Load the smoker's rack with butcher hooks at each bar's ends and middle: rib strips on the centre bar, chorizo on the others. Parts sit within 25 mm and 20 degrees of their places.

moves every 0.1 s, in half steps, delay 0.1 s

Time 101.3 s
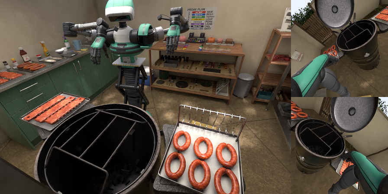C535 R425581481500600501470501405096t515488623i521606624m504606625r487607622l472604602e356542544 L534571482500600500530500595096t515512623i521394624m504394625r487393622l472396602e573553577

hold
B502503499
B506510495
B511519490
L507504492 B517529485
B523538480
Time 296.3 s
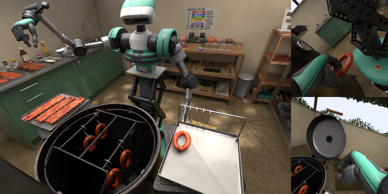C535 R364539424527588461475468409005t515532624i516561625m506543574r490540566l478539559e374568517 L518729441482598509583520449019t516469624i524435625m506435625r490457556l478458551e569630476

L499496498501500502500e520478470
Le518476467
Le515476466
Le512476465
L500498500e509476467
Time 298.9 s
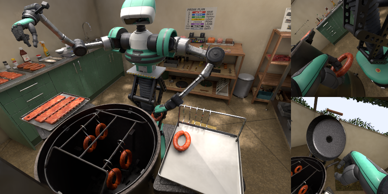C535 R364539424527588461475467409005t515532624i516561625m506543574r490540566l478539559e374568517 L514676443495600502589505455019t515469624i524435625m506435625r490457556l478458551e596577455

L489388493502496496500
L488390486505496497500
L486392480508498498500
L485392474509498499500
L485392470510498501500
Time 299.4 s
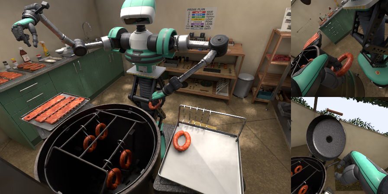C535 R364539425527588461475467409005t515532624i516561625m506543574r490540566l478539559e374568517 L511647441499600504591503458019t515469624i524435625m506435625r490457556l478458551e599563459

L483394466512498500500
L479396464514498501500
L470398464518496503500
L463402464524496505500
L450410464531496505500
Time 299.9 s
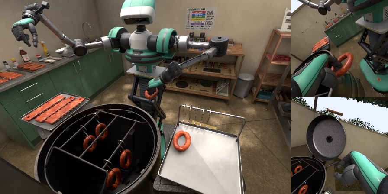C535 R364539425527588461475467409005t515532624i516561625m506543574r490540566l478539559e374568517 L506620432498599515592508461019t515469624i524435625m506435625r490457556l478458551e598565456

L438418464536494507500e434566430
L424430465544492509500e420562429
R498500501 L417438467550492510500e412558435
L412444472553492511500e410548444
L413448474550492510500
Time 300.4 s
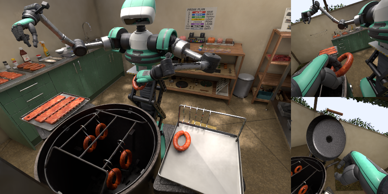C535 R364539424526588461475467409005t515532624i516561625m506543574r490540566l478539559e374568517 L488599424490587548593526472019t515469624i524435625m506435625r490457556l478458551e580582439

L422456476544492509500
L435462480536492507500
L455474487525494507500
L473484493516496504500
L489492497
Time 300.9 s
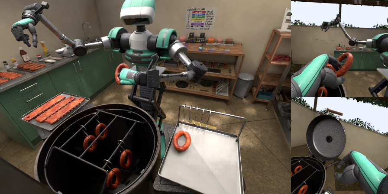C535 R363539424526588461475467409005t515532624i516561625m506543574r490540566l478539559e374568517 L469587420481563575592539490019t515469624i524435625m506435625r490457556l478458551e562589431

hold
hold
hold
Lt503484496m499509497
R503502498502500499500
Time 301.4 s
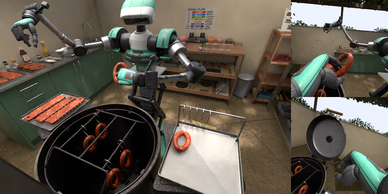C535 R363539425527588461475467409005t515532624i516561625m506543574r490540566l478539559e374568517 L468586419480561577591540492019t515469624i524435625m506435625r490457556l478458551e560589430

R508510491503496501500
R514524480505492501500e502498496
R521540472508488502500e500494500
R525552467511486503500e499492503 Lt501483494m500507497
R525568463513486502500e498490501
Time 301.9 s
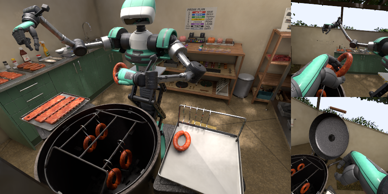C535 R366544421528590466480471406005t515532624i516561625m506543574r490540566l478539559e375568517 L468586419480561577591540492019t516470625i524435625m506436625r490457556l478458551e560589431

R520582463516486500500e499490503 L498500501
R512590468516488500500e498488504
R503598473515490498500e498492504
R493600481516492495500e499490503
R482602489516496495500e500494507
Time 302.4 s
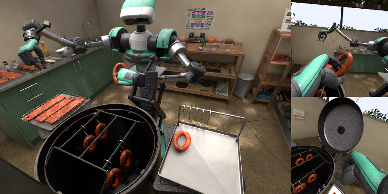C535 R371566413531594483492484402005t515532624i516561625m506543574r490540566l478539559e375565517 L468586419480561577591540492019t516470624i524435625m506436625r490457556l478458551e560589430

R473596497512502497500e495492512
R464592505511506496500e495498507
R458578508510506497500e499496505
R458568511508508498500e498494504
R461554513504508500500e495496507
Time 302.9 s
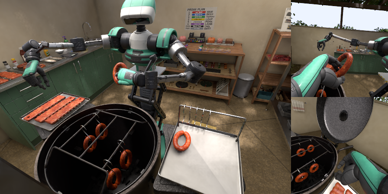C535 R363591413534594494491497401005t515532624i516561625m506543574r490540566l478539559e374563518 L468586419480561577591540492019t516470624i524435625m506436625r490457556l478458551e560589431

R469538514503506501500e495494507 Lt500483495
R480524509503504501500
R491510505
R498504501
hold
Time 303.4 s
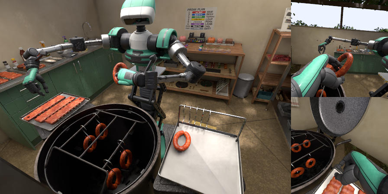C535 R356600416534594495486500401005t515532624i516561625m506543574r490540566l478539559e374563519 L467586419480561577591540492019t515470624i524435625m506436625r490457556l478458551e560589430

hold
hold
B500500501
B500500507
B500500515
B500500523
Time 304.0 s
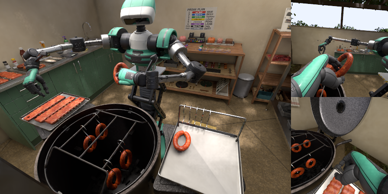C535 R358600414534594495487500401005t515532624i516561625m506543574r490540566l478539559e374563519 L469586419479561577591540493019t515470624i524435625m506436625r490457556l478458551e561589431

B500501531
B500501540
B499501547
B499500553
B500501560
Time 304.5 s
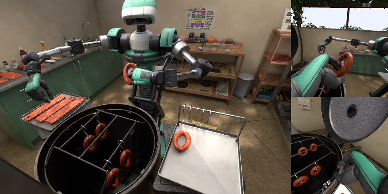C535 R375600397535594500501500400005t515532624i516561625m506543574r490540566l478539559e376563504 L484586417469561573592540506019t515470624i524435625m506436625r490457556l478458551e572589440

B500501566
B499501571
B499501576
B500501580
B500501582
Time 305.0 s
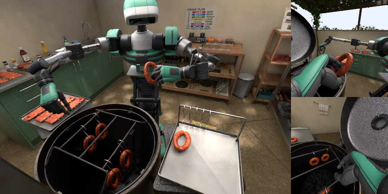C535 R412600372533594509526500403005t515532624i516561625m506543574r490540566l478539559e385563477 L513586419451561563587540529019t515470624i524435625m506436625r490457556l478458551e591589463

B499501584
B499501586
B499501587
B500501587
B500501586
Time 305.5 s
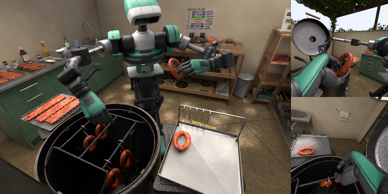C535 R464600355529594519554500416005t515532624i516561625m506543574r490540566l478539559e406563448 L545586431435561545574540554019t515470624i524435625m506436625r490457556l478458551e607589497

B499501583
B499502580
B500501577
B500501574
B499501569
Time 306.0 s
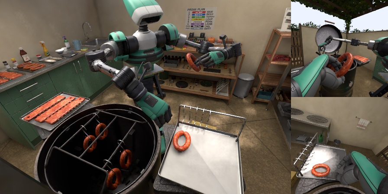C535 R520600356521594527578500438005t515532624i516561625m506543574r490540566l478539559e439563423 L573586453424561522553540575019t515470624i524435625m506436625r490457556l478458551e611589539

B499501563
R498498501 B500501556
B500501550
B500500543
B499500535
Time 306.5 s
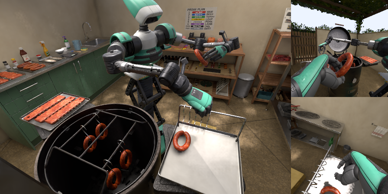C535 R551600364516594530588500453005t515532624i516561625m506543574r490540566l478539559e458563416 L586586470421561507539540583019t515470624i524435625m506436625r490457556l478458551e607589559

B500501527
B500501519
B500500511
hold
hold
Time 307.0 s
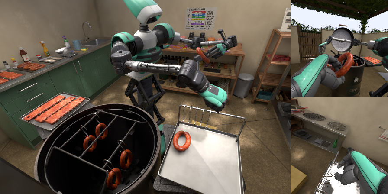C535 R564600369514594531592500460005t515532624i516561625m506543574r490540566l478539559e468563414 L590586478421561501532540586019t515470624i524435625m506436625r490457556l478458551e604589569

hold
hold
hold
R502510503
R501522506
R502536508
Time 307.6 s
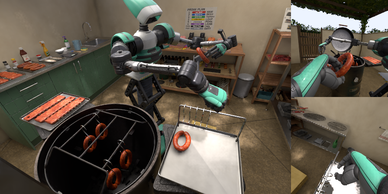C535 R564601369514594531592500460005t515532624i516561625m506543574r490540566l478539559e468563414 L590586477421561502532540586019t515470624i524435625m506436625r490457556l478458551e604589569

R503542510498500501500
R504548511
R505546513
R503536510
R504522507
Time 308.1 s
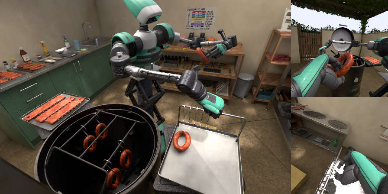C535 R564612372513594531591500460005t515532624i516561625m506543574r490540566l478539559e466568414 L590586477421561502532540586019t515470624i524435625m506436625r490457556l478458551e604589569

hold
hold
hold
Rt500504500i500496500
R498500501
Rt500504500i500496500
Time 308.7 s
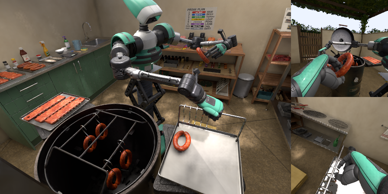C535 R565615373513594531592500460004t515533624i516561625m506543574r490540566l478539559e466569414 L590586477421561502532540586019t515470624i524435625m506436625r490457556l478458551e604589569

Rt500504500i501496500
Rt500504500i501496500
Rt500504500i501495500
Rt500504500i500495500
Rt500504500
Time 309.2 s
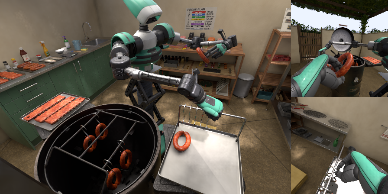C535 R565615373514594531592500460000t515539624i517554626m506543574r490540566l478539559e466569413 L590586477421561502532540586019t515470624i524435625m506436625r490457556l478458551e604589569

Rt500503499i500496499
Rt500506498i501493498m500500497r500500498l501500498
Rt500504498i501495498r500500497
Rt500506498i501494498m500500497l501500497
Rm500500497r500500497
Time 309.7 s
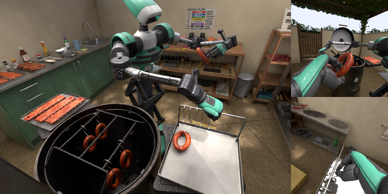C535 R565615373514594531592500460000t515541624i517551625m506544572r490540564l479539558e466569413 L590586477421561502532540586019t515470624i524435625m506436625r490457556l478458551e604589569

Rt501509498i501495498m500500497l500500498 Lt502483495
Rm500500497r500501498l500501498
Rr500501498
hold
R501500502r500501499
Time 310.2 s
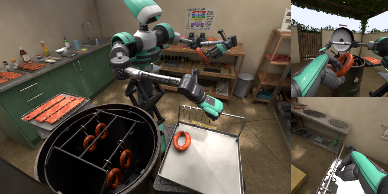C535 R565615373514594531592500460000t514539625i517549625m506544568r490541561l479540555e466569413 L590586477421561502532540586019t515470624i524435625m506436625r490457556l478458551e604589569

hold
hold
R500498500
hold
hold
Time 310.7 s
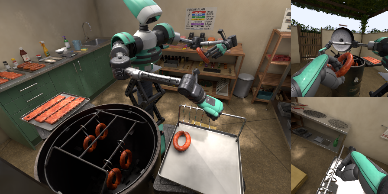C535 R565615373513594531592500460000t514539625i517549625m506544567r490541560l479540554e466569414 L590586477421561502532540586019t515470624i524435625m506436625r490457556l478458551e604589569

R499494498
R499488498
R498476497
R498464497
R495452491
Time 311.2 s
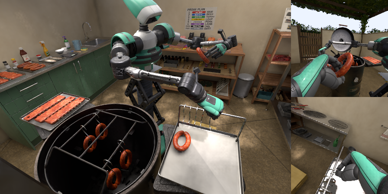C535 R565613372514594531592500460000t514539625i517549625m506544567r490541560l479540554e466568414 L590586477421561502532540586019t515470624i524435625m506436625r490457556l478458551e604589569

R493446488e504472502
R488442484498500501500
R485442481t502510497i500497499 L500500500
R481436479497500502500 L507502492500500504500
R478432482495500503500t501509498 L510510478503498512500
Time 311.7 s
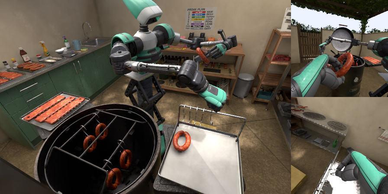C535 R563599369513594530591500460000t514539625i517549625m506544567r490541560l479540554e468562414 L590586477421561502532540586019t515470624i524435625m506436625r490457556l478458551e604590569

R479428491493498504500i501495498 L514520457505498520500
R479426503490496503500 L513526439508498526500
R480428518490492503500 L500526428507498524500e488510431
R482434536490486503500t502510497 L481518428505498516500
R484446556495476503500t502512496i501494498m500501499r500500499l500501499 L466508437502498508500
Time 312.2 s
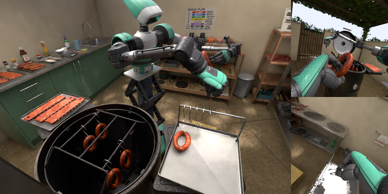C535 R557581368510597524593500462000t514539626i517549625m506544567r490541560l479540554e466555415 L592591465411546503524540588019t515470624i524435625m506436625r490457556l478458551e603593556

R487462574497466502500t502513496i501493498m500501498r499501498l500501498 L459506450502498503500
R492470590498458501500t502514495i501492497m500500497 L472502468
R494478602498452501500i502490496m500500497r500501498l500501498e484496500 L487500485
R495482611500448500500t502514495i502488495r500501498e488494500
R495482616500444500500r500501498 L498498501
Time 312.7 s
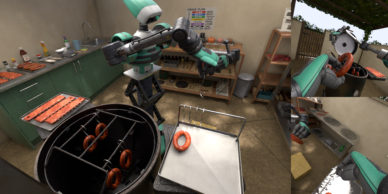C535 R554571387502598521600500492000t514542625i517550625m506544564r490542558l478541552e460552415 L585592454410543503522540589019t515470624i524435625m506436625r490457556l478458551e600595548

R494482619500442500500m500501499l500500499
R493486620500442500500
R494484619501442502500
R494484619501442502500e525492504
R496484618501444502500
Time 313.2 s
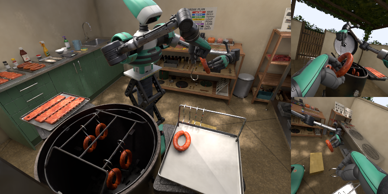C535 R552567417491598519591500542000t513542624i517550625m506545563r490543556l478542551e461552415 L585592454410543503522540589019t515470624i524435625m506436625r490457556l478458551e600595548

R498484612500448500500
R501488601500454500500
R505492589503460501500
R514496573503470501500t503511496i502489496
R521500557501478502500t502507498i501493498e539492512
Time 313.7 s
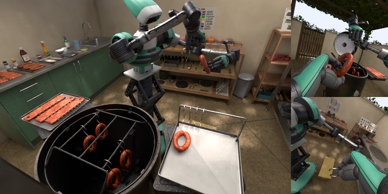C535 R552563444484598513564500576000t513542624i517550625m506545563r490543556l478542551e470550416 L585592454410543503522540589019t515470624i524435625m506436625r490457556l478458551e600595548

R525502539500486500500t502506498i501494498m500499502r500499501l501499501e532490512
R525504527m500499503r500499502l501499502
R521504516502498499500
R516504507t502508498i501494498m500500502r500500502
R510502501l500500501
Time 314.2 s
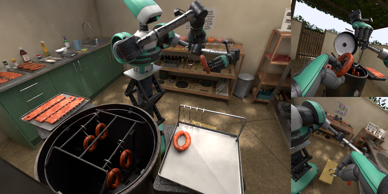C535 R558564454482598511555500583000t513540625i517550625m506544565r490542558l479541553e479548419 L585592454410543503522540589019t515470624i524435625m506436625r490457556l478458551e600595548

hold
R501500502
hold
hold
hold
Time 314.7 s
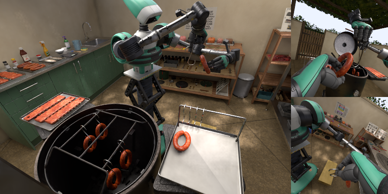C535 R559564454483598512555500583000t513540625i517549625m506544566r490542559l478541554e480549419 L585592454410543503522540589019t515470624i524435625m506436625r490457556l478458551e600595548

L488496500498502501500
L478494501498504504500
L464494505498504504500
L457496506497504502500
L457504509
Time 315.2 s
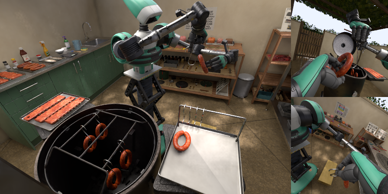C535 R559564454483598512555500583000t513540625i517549625m506544566r490542559l478541554e480549419 L580592454409541504523541588019t515470624i524435625m506436625r490457556l478458551e600596549

L462514510
L472524512e499512522
L482530508e498510517
L484530505
L482528501
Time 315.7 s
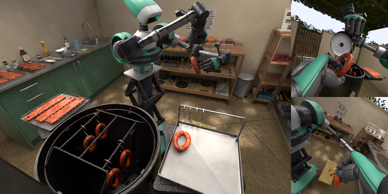C535 R559564454483598512555500583000t513540625i517549625m506544566r490542559l478541554e480549419 L572596457409541505524543587019t515470624i524435625m506436625r490457556l478458551e599600554

L481522499
L482516501
L488506503
hold
L500500500
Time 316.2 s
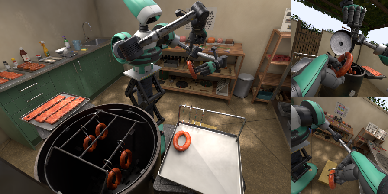C535 R559564454483598512555500583000t513540625i517549625m506544566r490542559l478541554e480549419 L568601457409541505524543587019t515470624i524435625m506436625r490457556l478458551e598603555

hold
hold
hold
Lt501492498i499505499m500504499
Lt499500500i500501500m500501500
Lt500501500i500499500m500499500
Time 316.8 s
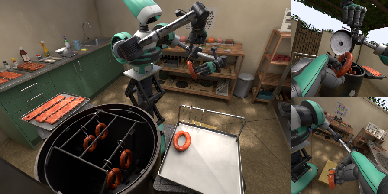C535 R559564454483598512555500583000t513540625i517549625m506544566r490542559l478541554e480549419 L568601457409541505524543587020t515470624i524435625m506436625r490457556l478458551e598603555

Lt500501500i500498500m500498500
Lt500501500i500497500m500497500
Lt500502500i500497500m500497500
Lt500505500i500495500m500495500r500501504l501502502
Li500497500l500501502
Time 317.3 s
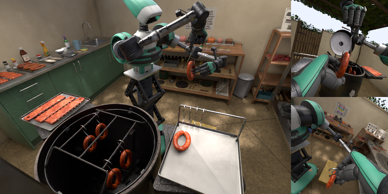C535 R559564454483598512555500583000t513540625i517549625m506544566r490542559l478541554e480549419 L568601457409541505524543587026t515473625i524432625m506433625r490457556l478458551e598603555

Lr500502507l500501504
Ll500501503
Rt502509498i501494498 L507496500r499499503l501503504
L521490500r500500502l501502503
L536482502501496497500t500499500i500501500m500501500r500500502l501500504
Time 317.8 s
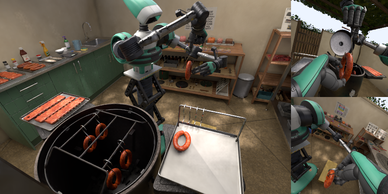C535 R559564454483598512555500583000t513540625i517549625m506544566r490542559l478541554e480549419 L568601457409541505524543587034t515478625i524429625m506429625r490459563l478461556e598602555

Rt502509497 L550474506502492492500r500501503
R494498497500504500500 L559470514506482478500i500501500r500501501
R487500489500510500500 L560468523510470464500t500499500r500501501
R473500477500520500500 L559466531512458454500e528434585
R460502463500532500500 L559464535514454448500
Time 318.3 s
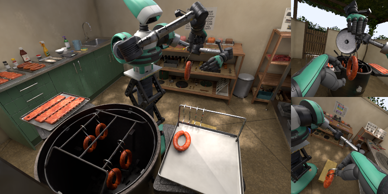C535 R558565453483598512558500582000t513541625i517550625m506544566r490542559l478541554e478549419 L582596459416554495518536592032t515477625i524430625m506430625r490460566l479461559e602595561

R444502447502546499500 L559464535515452445500
R429504433503560501500t502510497i501492497e378510485 L558464533514450444500
R418506422503570501500t503511497i502491497m500500499r500500499l500500499e357510497 L559470531516448444500
R413508416503578501500t503512496i502490496m500500498r500500498 L560474532517446449500
R409510414503582501500t503513496i502488496m500500497l500501498 L564482535518444455500
